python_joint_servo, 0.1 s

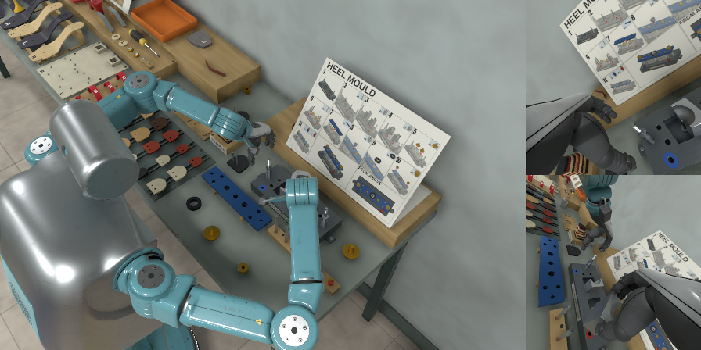R joints 99 63 -63 113 88 -72 12, 541 -233 176, 4 4 -100, 78 62 5, 44, tips 15 16 124, 24 75 125, 6 75 125. L joints 111 9 -88 86 58 -91 90, 611 -6 126, 3 -4 -100, -98 -22 -2, 72, tips 15 -3 125, 24 -90 126, 6 -90 126. Torso joints 172. Base. Camera 2 -719 1176, 41 48 -78, 75 -66 -1
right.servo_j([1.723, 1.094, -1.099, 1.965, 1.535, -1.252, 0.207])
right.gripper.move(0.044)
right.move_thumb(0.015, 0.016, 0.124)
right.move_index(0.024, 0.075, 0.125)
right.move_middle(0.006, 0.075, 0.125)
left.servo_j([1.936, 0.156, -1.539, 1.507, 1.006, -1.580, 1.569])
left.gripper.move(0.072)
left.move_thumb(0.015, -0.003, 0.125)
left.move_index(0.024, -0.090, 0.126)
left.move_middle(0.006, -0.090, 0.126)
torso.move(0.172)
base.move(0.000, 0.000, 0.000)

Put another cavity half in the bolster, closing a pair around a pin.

right.servo_j([1.770, 0.962, -1.164, 1.963, 1.277, -1.327, 0.601])
right.gripper.move(0.029)
right.move_thumb(0.017, 0.043, 0.118)
right.move_index(0.023, 0.061, 0.122)
right.move_middle(0.005, 0.062, 0.121)
left.servo_j([1.935, 0.297, -1.541, 1.622, 1.016, -1.638, 1.626])
left.move_thumb(0.016, -0.003, 0.125)
left.move_index(0.024, -0.091, 0.126)
torso.move(0.173)
